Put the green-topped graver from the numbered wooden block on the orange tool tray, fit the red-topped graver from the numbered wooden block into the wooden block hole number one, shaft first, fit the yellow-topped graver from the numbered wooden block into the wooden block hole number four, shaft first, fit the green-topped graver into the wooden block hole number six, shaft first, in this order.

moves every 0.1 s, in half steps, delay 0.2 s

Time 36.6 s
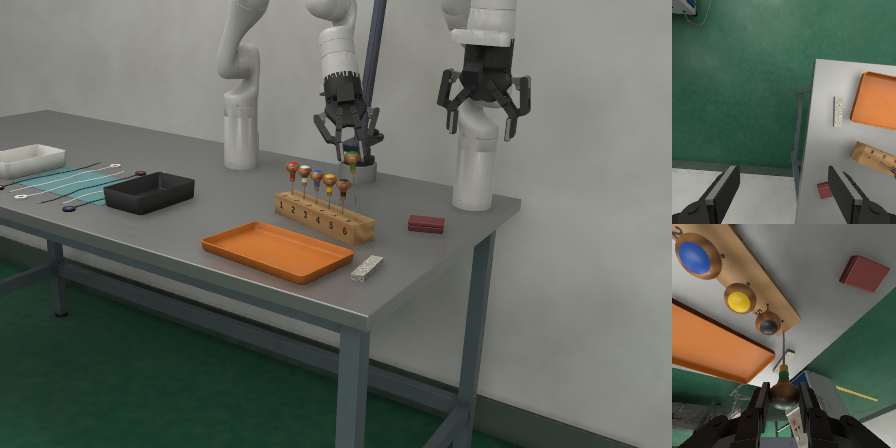C519 R514582593515586452599488510030e466466683 L564559539500600500410500544085e548470615

R510508509489488509500
R506520504495494504500
R502526499
R500518500
hold
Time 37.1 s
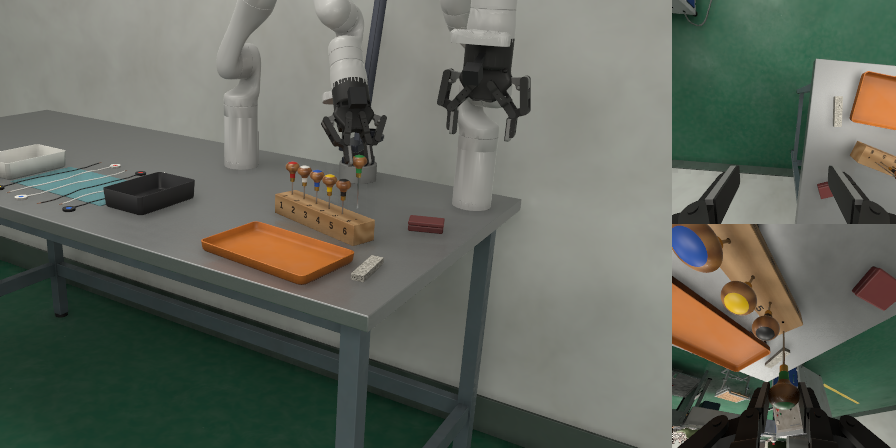C519 R517585595514582445597499523030e475466689 L564559539500600500410500544085e548470615

hold
R498500501
hold
R500500500
hold
hold
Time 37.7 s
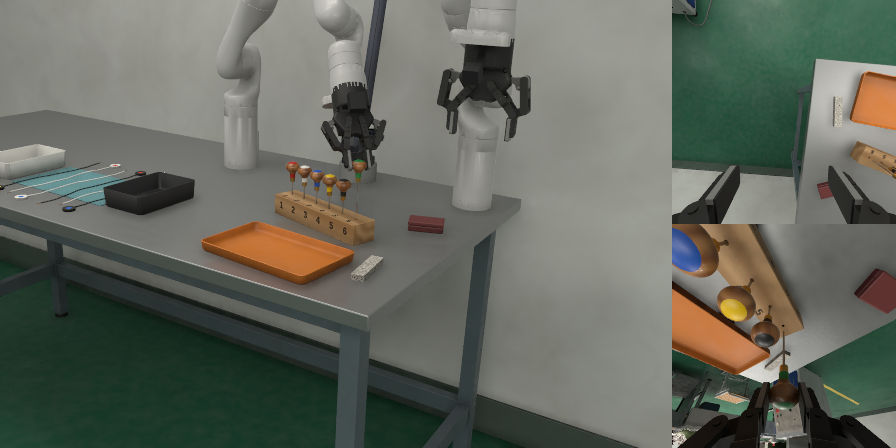C519 R517586595514582445597499523030e476467688 L564559539500600500410500544085e548470615

hold
R500504500
R500508500
R500512500
R500512500
R500512500
R500512500
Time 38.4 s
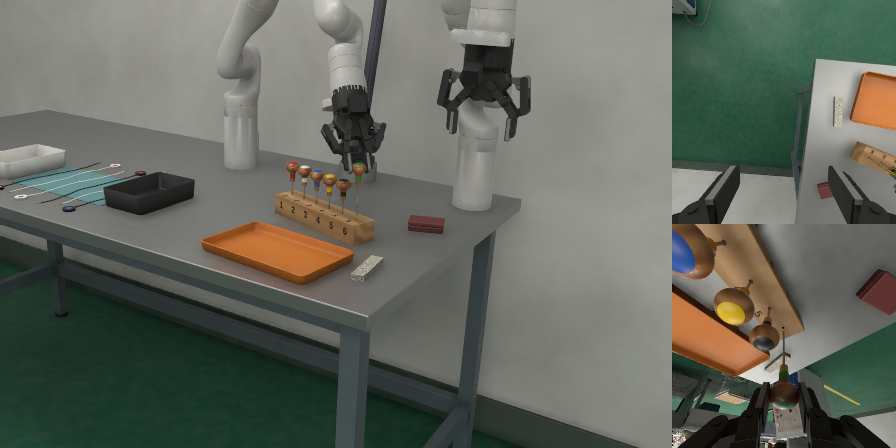C519 R517588595514582445597499523030e477468687 L564559539500600500410500544085e548470615

R500510500
R500506500
hold
hold
R500508500
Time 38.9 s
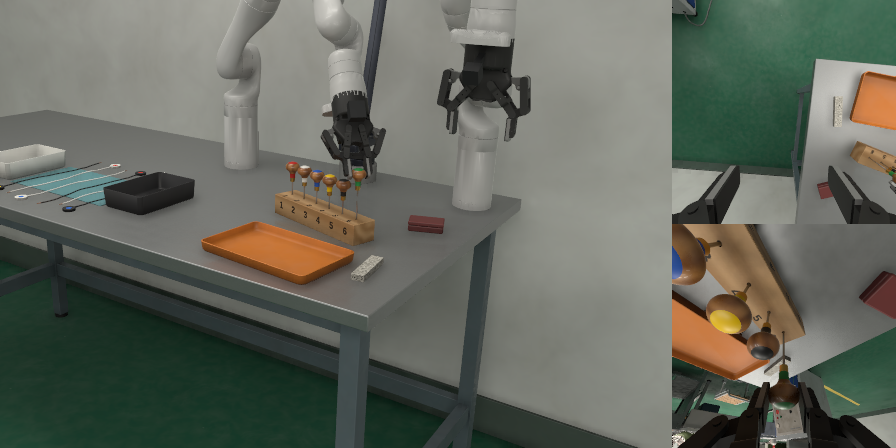C519 R517591595514582445597499523030e478469687 L564559539500600500410500544085e548470615

R500516500
R498528501
R501532502498500501500
R500528500
R500518500500500500520
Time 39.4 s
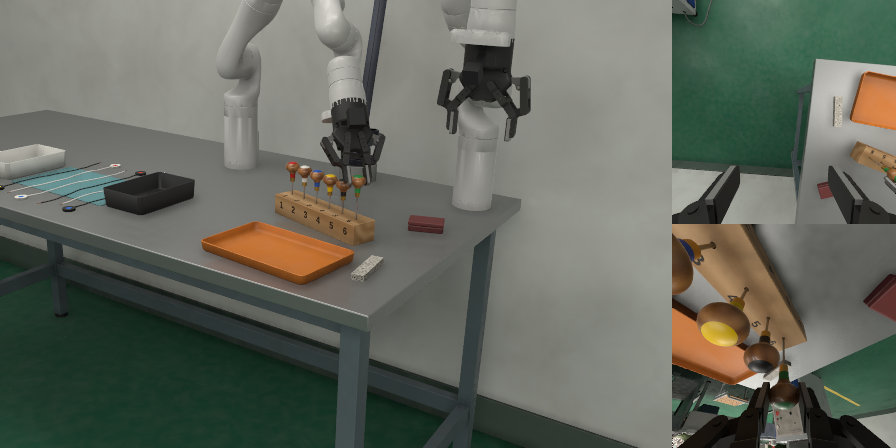C519 R517596595514582445597499523030e482471686 L564559539500600500410500544085e548470615

hold
R500502500
hold
hold
hold
